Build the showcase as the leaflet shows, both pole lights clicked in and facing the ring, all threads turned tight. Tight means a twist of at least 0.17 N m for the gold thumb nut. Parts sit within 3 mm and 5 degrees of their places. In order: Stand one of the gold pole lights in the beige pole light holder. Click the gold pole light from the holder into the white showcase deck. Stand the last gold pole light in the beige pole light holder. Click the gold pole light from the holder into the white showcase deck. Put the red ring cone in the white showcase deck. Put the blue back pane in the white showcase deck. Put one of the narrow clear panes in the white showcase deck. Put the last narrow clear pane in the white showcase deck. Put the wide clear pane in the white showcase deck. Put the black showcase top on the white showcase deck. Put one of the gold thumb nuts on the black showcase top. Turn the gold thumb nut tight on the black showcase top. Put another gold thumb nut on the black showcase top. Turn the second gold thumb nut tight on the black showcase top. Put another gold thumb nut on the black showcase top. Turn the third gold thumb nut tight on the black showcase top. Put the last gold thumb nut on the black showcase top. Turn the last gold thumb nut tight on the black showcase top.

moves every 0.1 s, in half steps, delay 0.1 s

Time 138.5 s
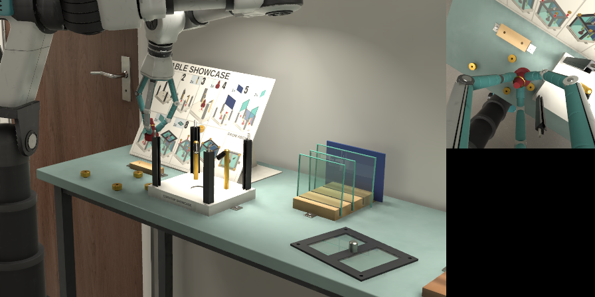C517 R455624708487598517574521436014t500486698i512507698m489506698e525530636

R557484448496458498500t500520493i474483487m526484488
R574486434496444500500
R587490421497436502500
R595498414497430502500
R593508415498430504500
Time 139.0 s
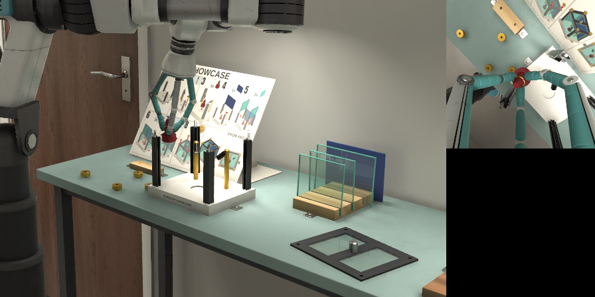C517 R470622694482598509593520469014t500486698i512506698m489506698e523540606

R580536428498438504500t500518494i475484488m524484488
R560566445498452504500
R535588469498470501500
R515592486m524485488
R501580494i476485489m524485489
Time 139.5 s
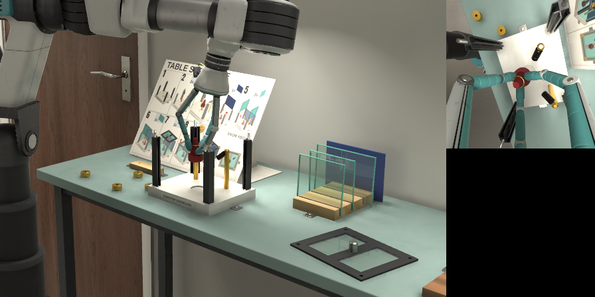C517 R485634680477597500597523505015t500485698i512506698m488506698e519543596

R496558498
R497532499t500518494m523485489
R497512499
hold
hold
